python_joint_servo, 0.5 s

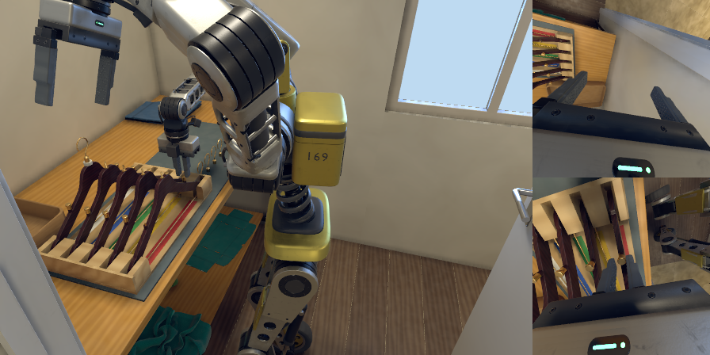R joints 78 45 -90 128 79 -89 4, 324 -137 537, 0 0 -100, -98 20 0, 18. L joints 4 142 39 100 129 -110 21, 302 305 957, 19 35 -92, 12 92 37, 110. Torso joints 467. Base. Camera -26 798 1166, 8 -83 -56, -99 -10 0
right.servo_j([1.368, 0.793, -1.568, 2.236, 1.375, -1.549, 0.072])
right.gripper.move(0.018)
left.servo_j([0.077, 2.486, 0.680, 1.742, 2.253, -1.923, 0.374])
left.gripper.move(0.110)
torso.move(0.467)
base.move(0.000, 0.000, 0.000)

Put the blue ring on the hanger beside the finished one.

right.servo_j([1.399, 1.110, -1.499, 2.292, 1.462, -1.562, -0.194])
right.gripper.move(0.035)
left.servo_j([0.078, 2.485, 0.679, 1.743, 2.253, -1.923, 0.374])
